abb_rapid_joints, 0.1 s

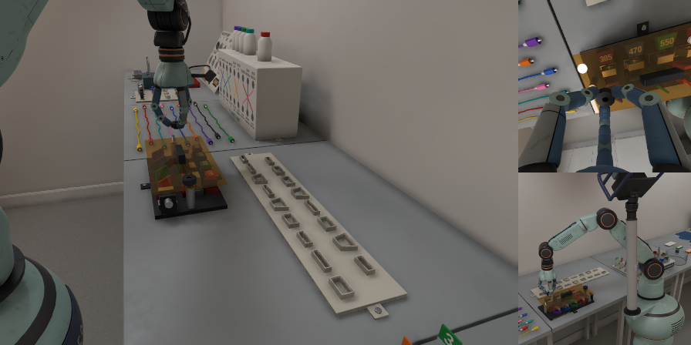R joints -58 34 86 -8 56 -163, 291 472 123, 0 -1 -100, -71 -71 1, 24, tips 0 -18 146, 17 10 146, -19 11 146. Torso joints 283. Base. Camera 185 -399 393, 32 84 -43, 94 -35 3
MoveAbsJ [-57.9,34.5,86.0,-8.0,56.5,-162.7], vmax, fine, tool0;
g_MoveTo 23.7;
Set_thumb [0.0,-17.8,146.1];
Set_index [17.5,10.2,146.0];
Set_middle [-18.6,11.0,145.8];
Set_torso [282.9];
Set_base [0.0,0.0,0.0];

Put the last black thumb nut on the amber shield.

MoveAbsJ [-59.6,38.0,81.8,-7.8,56.8,-168.1], vmax, fine, tool0;
g_MoveTo 8.7;
Set_thumb [0.0,-6.1,140.0];
Set_index [1.5,1.1,137.6];
Set_middle [-3.6,1.8,137.8];
